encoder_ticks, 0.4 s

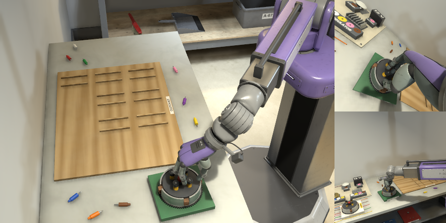R joints -34 84 80 -32 -63 61, 620 294 948, 0 0 -100, 95 -30 0, 26, tips 15 26 122, 24 69 123, 6 65 121, -8 31 78, -18 33 69. Torso joints 705. Base. Camera 997 915 1847, -32 -67 -67, -90 43 0
1659,3007,80,1684,1326,2743,26,15,26,122,24,69,123,6,65,121,-8,31,78,-18,33,69,705,0,0,2048

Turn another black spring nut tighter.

1668,3027,76,1667,1271,2803,36,15,27,121,24,69,123,7,80,125,-8,31,78,-18,32,71,705,0,0,2048
